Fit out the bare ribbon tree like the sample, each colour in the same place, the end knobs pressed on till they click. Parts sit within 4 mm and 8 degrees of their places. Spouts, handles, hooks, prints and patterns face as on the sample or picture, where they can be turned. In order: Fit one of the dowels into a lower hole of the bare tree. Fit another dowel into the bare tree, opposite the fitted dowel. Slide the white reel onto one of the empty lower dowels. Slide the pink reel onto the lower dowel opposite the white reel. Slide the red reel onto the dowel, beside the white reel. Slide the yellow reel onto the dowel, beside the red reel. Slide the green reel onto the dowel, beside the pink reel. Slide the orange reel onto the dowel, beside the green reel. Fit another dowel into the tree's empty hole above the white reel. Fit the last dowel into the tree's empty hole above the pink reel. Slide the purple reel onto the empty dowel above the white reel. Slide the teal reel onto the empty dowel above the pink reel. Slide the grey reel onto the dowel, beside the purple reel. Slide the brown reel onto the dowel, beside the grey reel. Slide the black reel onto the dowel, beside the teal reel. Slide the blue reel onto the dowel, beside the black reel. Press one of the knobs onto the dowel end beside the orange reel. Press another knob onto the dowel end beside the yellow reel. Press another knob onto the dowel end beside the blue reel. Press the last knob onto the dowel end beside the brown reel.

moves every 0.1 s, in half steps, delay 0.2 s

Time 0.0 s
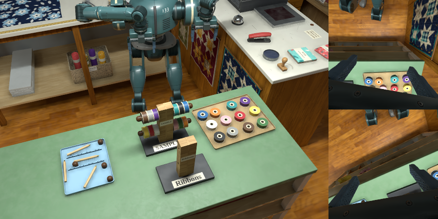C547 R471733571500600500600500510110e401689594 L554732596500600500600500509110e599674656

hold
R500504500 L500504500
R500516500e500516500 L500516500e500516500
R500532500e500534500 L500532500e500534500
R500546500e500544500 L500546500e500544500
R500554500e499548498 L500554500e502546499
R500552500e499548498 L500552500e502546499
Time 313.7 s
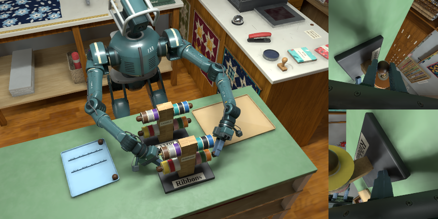C547 R501799438574566485436575512000e415769505 L556784445460552424520425438024e570759560

L487498489500504500500
L485504490
L484502488499504503500
L479500487
L473502486500506504500
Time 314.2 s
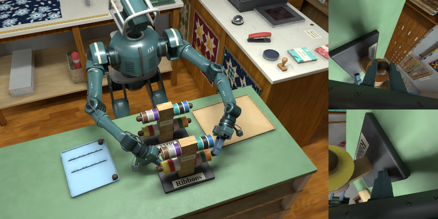C547 R501799438574566485436575512000e415769505 L555781443458551425518424438024e568758559

L470502488
hold
hold
hold
L479504491499504503500
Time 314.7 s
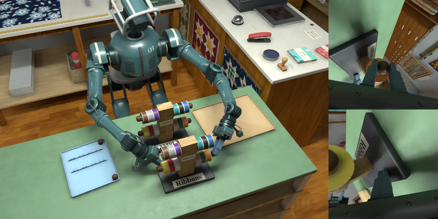C547 R502799438574566485435575512000e415769505 L554780443457551425518424438024e567757557

L488504495501502502500
L498506497500500500500
L507508500500500500500
L508512502
L508516502
L504514500
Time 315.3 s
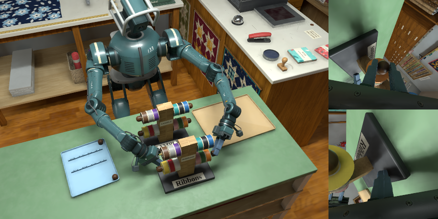C547 R501799438574566485436576512000e415769505 L554780443458551425518424438024e568757558

hold
hold
hold
L500506496
L496504493
L491504492
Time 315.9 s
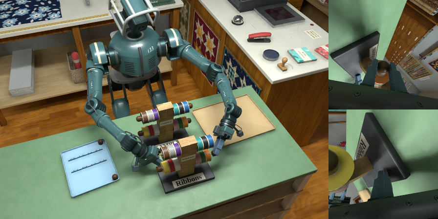C547 R501799438574566485436576512000e415769505 L555782444458551425518424438024e569758559

L488506491
L489506493
L492506493
hold
hold
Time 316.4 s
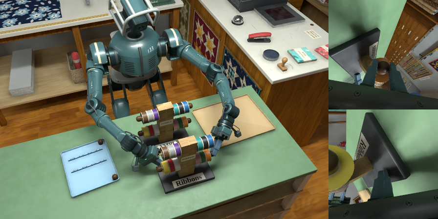C547 R502799438574566485436576512000e415769505 L552781443458551425518424438024e568758559

L497506495
L493506492501502502500
L491506492
L489506493
L487506494
L485506495501504502500
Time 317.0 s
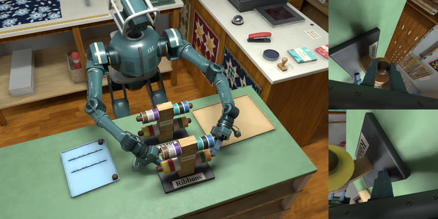C547 R502799438574566485435575512000e415769505 L552781443458551425518424438024e568758558

L484506493
hold
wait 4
L482506492
hold
hold
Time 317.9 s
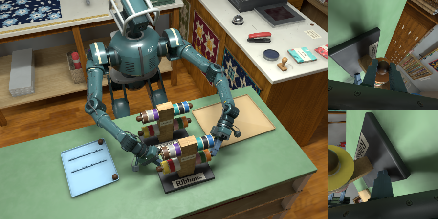C547 R502799438574566485435575512000e415769505 L552782443458551425518424438024e568758558

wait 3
L479504491
L479504491501506502500
hold
hold
L480506493
hold
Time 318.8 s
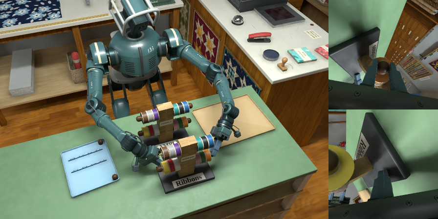C547 R502799438574566485435575512000e415769505 L552781443457551425518424438024e568758558

hold
L483506494
L485506495501504502500
L490506494500502500500
L495506496
L498506497500500500500
L500508496
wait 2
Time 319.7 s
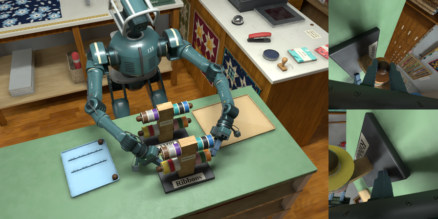C547 R502799438574566485436576512000e415769505 L552781443458551425518423438024e568758558

hold
L502506496
L505506497
L506506499502500499500
hold
L505506497
hold
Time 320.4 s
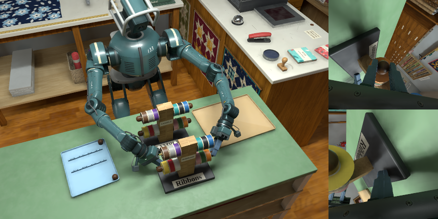C547 R502799438574565485436576512000e415769505 L552781443458551425518423438024e568758559

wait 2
L500508496
hold
L497510495
L497512495
hold
L500510496502502499514
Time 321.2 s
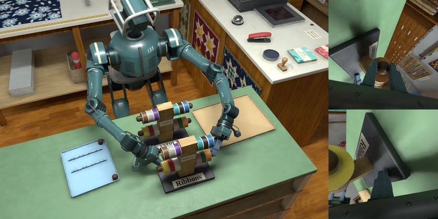C547 R502799438574566485436576512000e415769505 L552782443458550424519423439024e568758559

hold
hold
L502504496
R504542500
R504538500 L507504500
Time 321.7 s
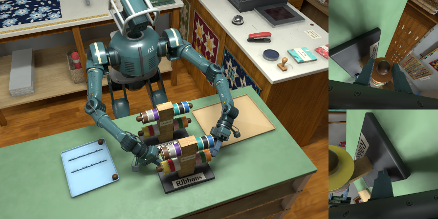C547 R502799438574566485436576512000e415769505 L552782443458551425518423438038e568758558

R504530500502502503500 L514502504
R500514500501502502500 L519498510
R494496501502500499500 L522496515
R478474506499500498500 L523494519
R458452511 L519494524500498496500
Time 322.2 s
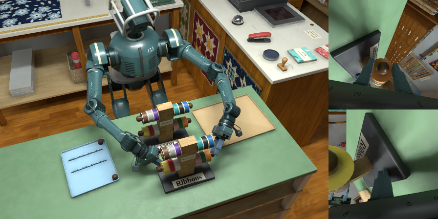C547 R501799438574565485436576513000e414769505 L555782445458551425518424438038e570758560

R440442512494498501500 L508500534500496488500
R430440511490494503500 L502508547499494482500
R424438509482490506500 L500512564497490474500
R422440506476488507539 L498514580495490468500
R428448503473486509500 L495514586496490465500
